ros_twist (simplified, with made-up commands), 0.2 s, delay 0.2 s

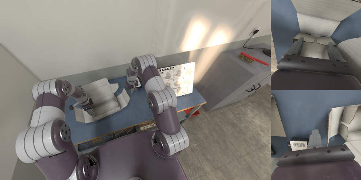R 521 -153 115, -1 4 -100, -24 97 4, 0. L 473 199 85, 0 0 -100, 99 15 0, 81. Base. Head -18 53. Camera 11 -24 835, 57 -18 -80, -31 -95 0

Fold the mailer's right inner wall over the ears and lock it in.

right_twist: {linear: {x: -0.001, y: 0.000, z: -0.003}, angular: {x: -0.01, y: -0.03, z: -0.02}}
right_gripper: {position: 0.000}
left_twist: {linear: {x: 0.000, y: 0.000, z: 0.000}, angular: {x: 0.00, y: 0.00, z: 0.00}}
left_gripper: {position: 0.082}
cmd_vel: {linear: {x: 0.000, y: 0.000}, angular: {z: 0.00}}
head: {pan: 0.00, tilt: 0.00}
